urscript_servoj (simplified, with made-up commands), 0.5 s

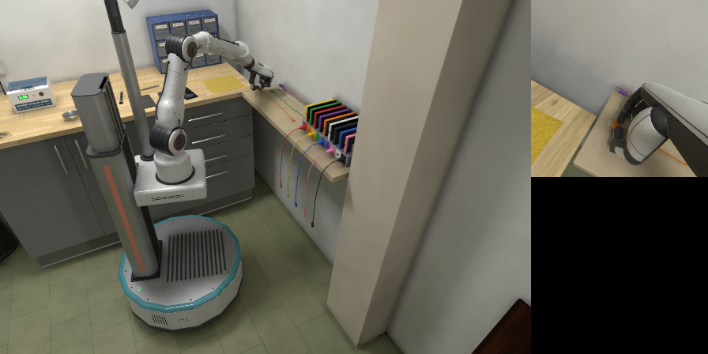R joints -51 20 94 -38 36 47, 529 529 917, 0 16 -99, 95 30 4, 1, tips 25 50 154, 26 81 157, 9 64 89, -14 61 79, -31 59 72. Torso joints 392. Base. Camera 241 -1273 1728, 13 78 -61, 98 -18 -1
servoj([-0.8850, 0.3571, 1.6365, -0.6617, 0.6216, 0.8276])
rq_move(253)
set_thumb([0.025, 0.050, 0.154])
set_index([0.026, 0.081, 0.157])
set_middle([0.009, 0.064, 0.089])
set_ring([-0.014, 0.061, 0.079])
set_little([-0.031, 0.059, 0.072])
set_torso([0.392])
set_base([0.000, 0.000, 0.0000])

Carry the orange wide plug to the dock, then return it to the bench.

servoj([-0.8831, 0.3330, 1.6187, -0.6481, 0.6692, 0.7871])
rq_move(255)
set_thumb([0.025, 0.059, 0.150])
set_index([0.028, 0.072, 0.152])
set_ring([-0.014, 0.062, 0.079])
